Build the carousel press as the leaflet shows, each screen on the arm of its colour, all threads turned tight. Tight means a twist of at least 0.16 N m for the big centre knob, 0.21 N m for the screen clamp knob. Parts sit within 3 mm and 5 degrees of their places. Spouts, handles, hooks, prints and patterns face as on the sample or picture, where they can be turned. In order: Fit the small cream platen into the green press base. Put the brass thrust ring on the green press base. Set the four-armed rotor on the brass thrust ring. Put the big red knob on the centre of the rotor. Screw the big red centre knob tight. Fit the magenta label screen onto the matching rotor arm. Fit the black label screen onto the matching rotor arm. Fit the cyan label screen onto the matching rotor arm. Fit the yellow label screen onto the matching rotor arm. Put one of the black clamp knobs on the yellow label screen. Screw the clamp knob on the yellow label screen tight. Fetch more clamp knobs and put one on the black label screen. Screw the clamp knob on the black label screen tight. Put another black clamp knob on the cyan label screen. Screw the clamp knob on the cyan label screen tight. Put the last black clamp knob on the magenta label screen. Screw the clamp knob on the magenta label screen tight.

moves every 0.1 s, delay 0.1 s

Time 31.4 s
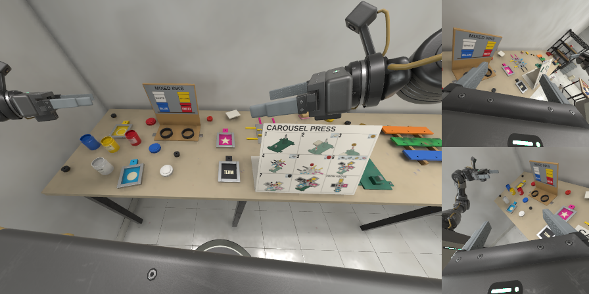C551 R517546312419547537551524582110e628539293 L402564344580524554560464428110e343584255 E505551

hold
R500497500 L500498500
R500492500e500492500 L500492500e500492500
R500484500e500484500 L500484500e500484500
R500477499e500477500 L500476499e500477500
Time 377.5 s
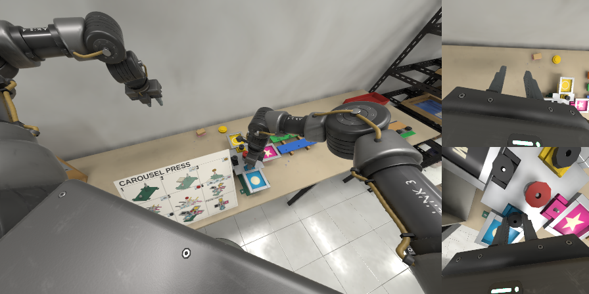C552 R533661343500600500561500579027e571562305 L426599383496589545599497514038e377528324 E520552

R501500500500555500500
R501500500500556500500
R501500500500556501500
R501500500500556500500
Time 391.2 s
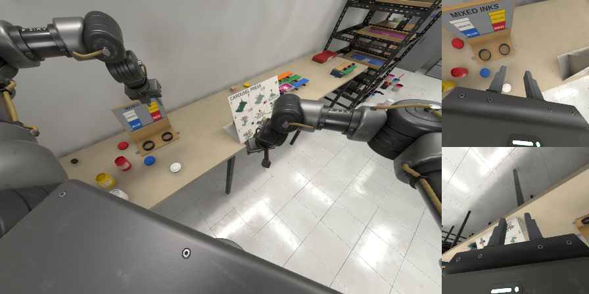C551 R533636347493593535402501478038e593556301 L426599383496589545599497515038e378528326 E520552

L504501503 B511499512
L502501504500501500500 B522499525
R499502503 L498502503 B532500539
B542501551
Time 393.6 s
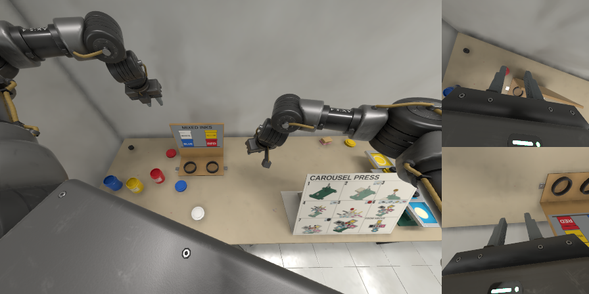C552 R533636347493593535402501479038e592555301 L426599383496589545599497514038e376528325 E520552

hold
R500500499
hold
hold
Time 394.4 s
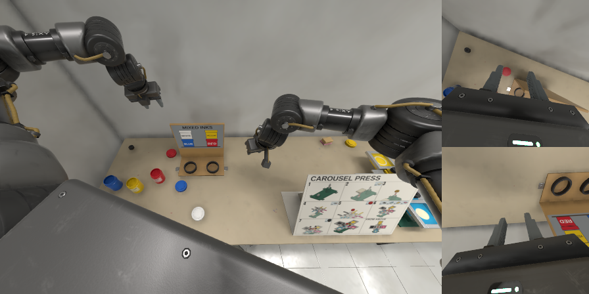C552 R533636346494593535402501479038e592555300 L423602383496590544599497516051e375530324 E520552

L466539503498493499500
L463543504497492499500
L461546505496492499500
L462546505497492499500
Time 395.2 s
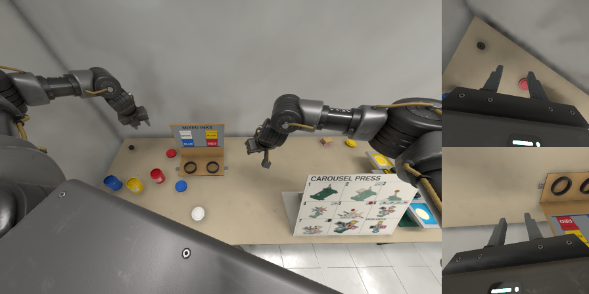C552 R533636346494593535402501479038e592555300 L394638387489593534593497537051e367547320 E520552

L462546506500492500500
L462545505500491500500e503523502
L463542504499492501500
L463537502499493501500
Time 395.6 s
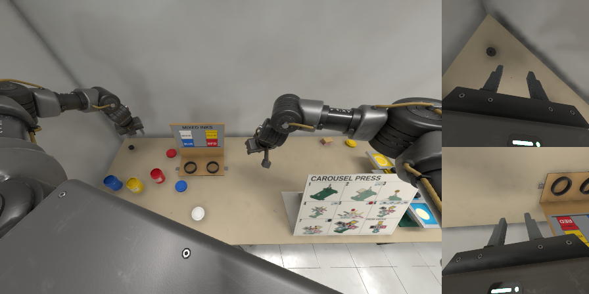C552 R533636346494593535402501479038e592555300 L376658390484594530587499550051e368557321 E520552

L465526500499495501500
L467519497500496501500
L472514496
L478514496
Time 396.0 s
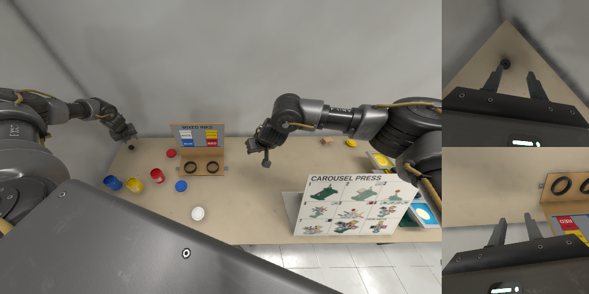C552 R533636346494593535402501479038e592555300 L364667389481594529584500554051e369561322 E520552

L485516497500500500500e501513499
L494518498
L498515499
L500510500
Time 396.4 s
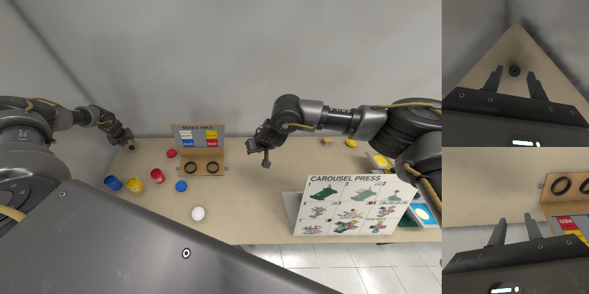C552 R533637346494593535402501479038e592555300 L358675388481594529584500554051e370568321 E520552

hold
hold
hold
hold
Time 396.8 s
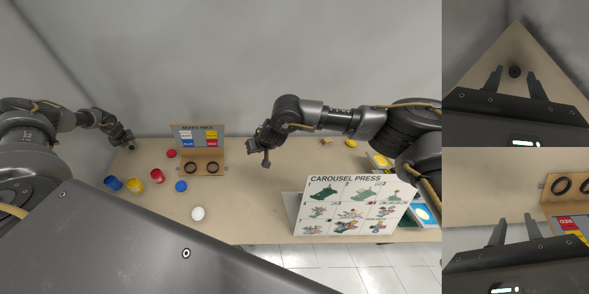C552 R533636346494593535402501479038e592555300 L358676388481594529584500554051e370568322 E520552

hold
L501502500
L501504500
L501508500
L500511500500501500500
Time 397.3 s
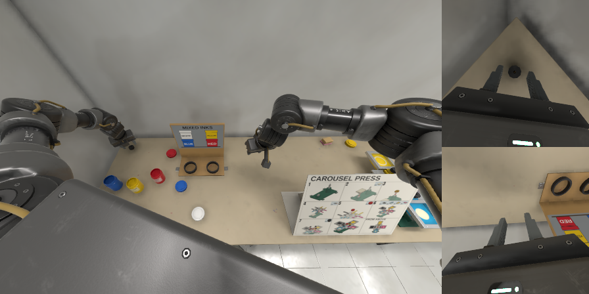C552 R533636346494593535402501479038e592555300 L358677388482594529584500554051e371569322 E520552

L500512500
L500512500
L500507500
hold
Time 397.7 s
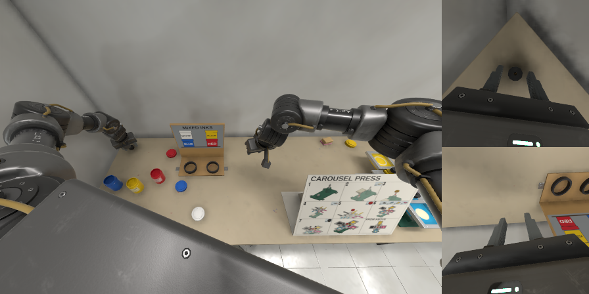C552 R533636346494593535402501479038e592555300 L358682388482594529584500554051e373572323 E520552

hold
L500499500500500500460
L500500500500500500460
L500500500500500500460
L500500500500500500465
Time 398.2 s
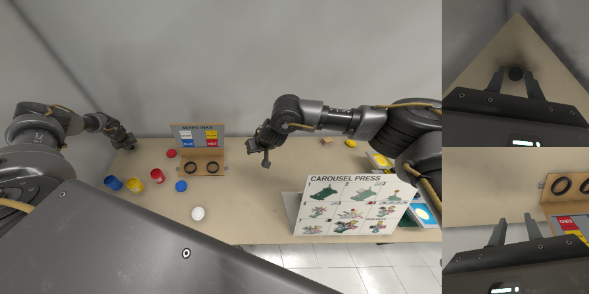C552 R533636346494593535402501479038e592555300 L358682388482594529584500554035e373573323 E520552

hold
hold
L501498499
L501493499
L500486500
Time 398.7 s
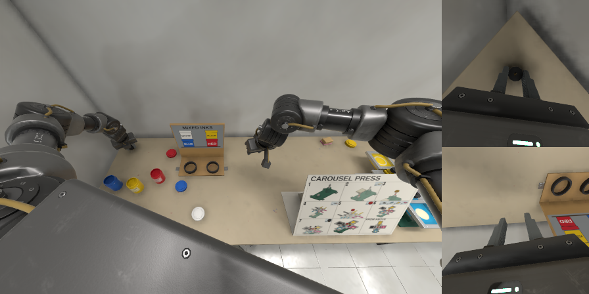C552 R533636346494593535402501479038e592555300 L359682388482594529584500554028e373572323 E520552

L500477500
L500471500
L500475499
L500484499
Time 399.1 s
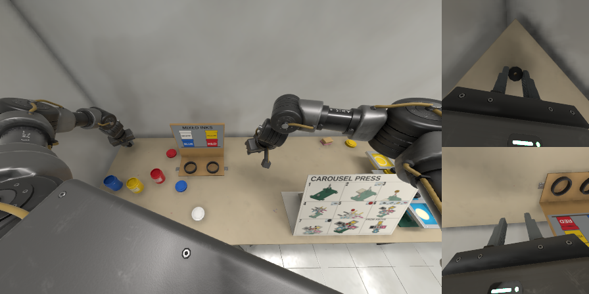C552 R533636346494593535402501479038e592555300 L359674388482594529584500554028e369567321 E520552

L500493500
hold
hold
hold
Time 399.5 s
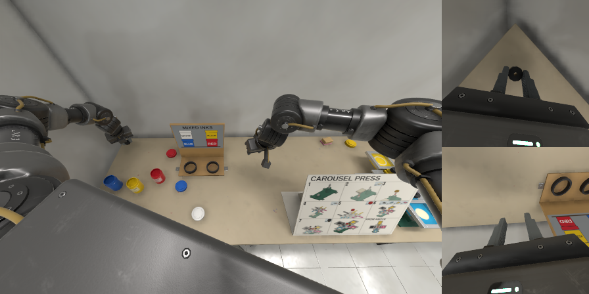C552 R533636346494593535402501479038e592555300 L358669388482594529584500554028e368565320 E520552

hold
R501500494 L506494500500501500500
R503500488 L514487500500503501500
R505500479499500500500 L526477501500506501500
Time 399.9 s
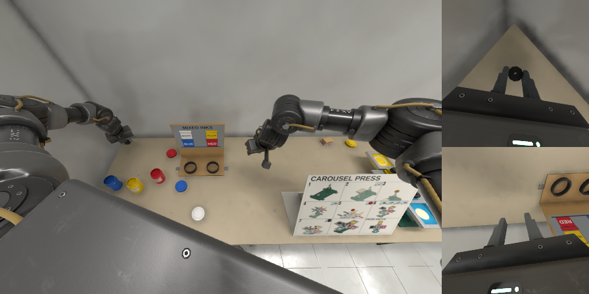C552 R533636345494593535402501479038e592555300 L360668388482594529585500553028e368565320 E520552

R506500472 L536469501500509501500
R506500470499500500500 L544462501500510501500
R506500473499500500500e508491498 L547459501500511501500
R504500480e503486498 L549457502500512501500
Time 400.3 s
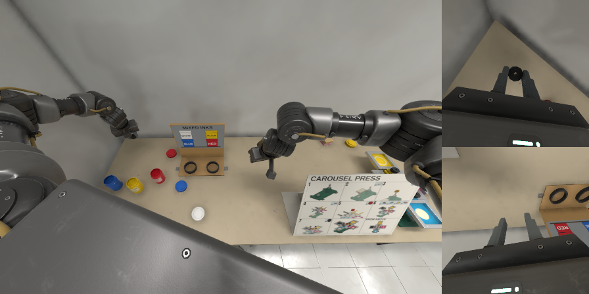C552 R536637333494594534402501479038e597554298 L377653389485593532592501540028e365558318 E520552

R502500487e500487500 L549458502500512501500
R501500494499500500500e500495500 L548460502500512501500e509482509
L548460502500512501500
L549459503501512501500
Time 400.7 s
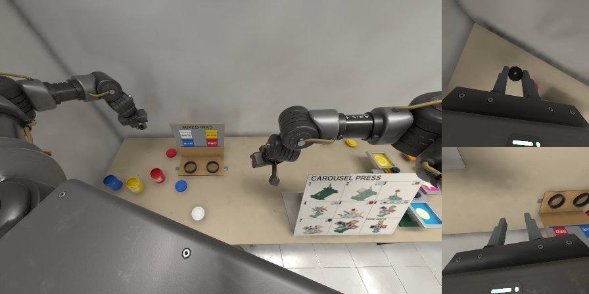C552 R536636330494594533402501479038e597551298 L395638390489593535597502526028e367552320 E520552

L550459502502512501500
L548459502503512501500
L548458503503512501500
L549458503503512501500e523471515
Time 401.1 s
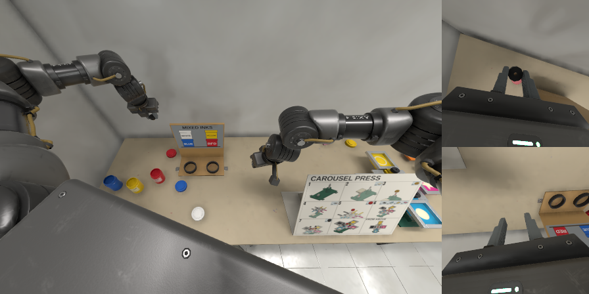C552 R536636330494594533402501479038e597551298 L417619391494591540600504507028e375543327 E520552

L549459503503512502500e526467515
L547460502503511501500e527463512
L543465501503510501500e524469509
L531473501502508501500e518478506
